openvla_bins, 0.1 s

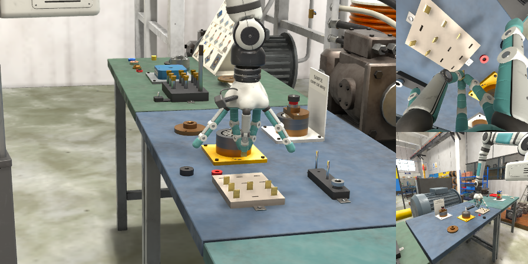R 105 28 1493, -2 96 29, 5 -29 96, 3, tips 0 -8 147, 107 -34 135, 6 8 148, -7 8 147, -102 -33 138. Base. Camera 542, 2 -96 -29

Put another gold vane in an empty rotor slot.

128 117 143 127 150 135 0 128 128 128 128 128 128 128 128 128 128 128 128 128 128 128 128 128 128
